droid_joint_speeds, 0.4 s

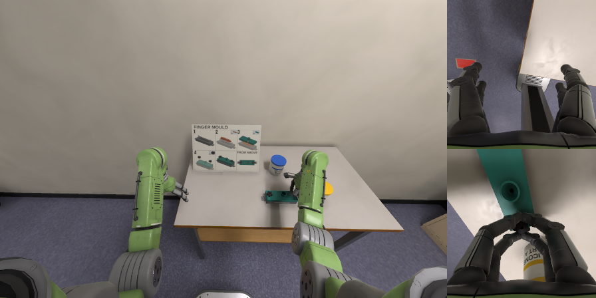R joints 20 22 19 70 122 146 116, 550 -369 59, 0 0 -100, 97 -25 0, 0, tips 20 -5 146, 18 5 145, -18 5 144, -18 -6 144. L joints 8 -23 85 55 111 158 -158, 467 250 139, 0 0 -100, 16 -99 0, 126, tips 18 74 147, 18 -74 147, -18 -74 147, -18 74 147. Torso joints 753. Base. Camera 117 0 757, 74 1 -67, 2 -100 0

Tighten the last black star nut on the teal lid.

[0.00, 0.06, -0.16, 0.12, -0.03, 0.03, 1.06, 1.00, 0.000, 0.000, 0.000, 0.000, 0.000, 0.000, 0.000, 0.000, 0.000, 0.000, 0.000, 0.000, 0.00, 0.00, 0.00, 0.00, 0.00, 0.00, 0.00, 0.00, 0.000, 0.000, 0.000, 0.000, 0.000, 0.000, 0.000, 0.000, 0.000, 0.000, 0.000, 0.000, 0.000, 0.000, 0.000, 0.000]
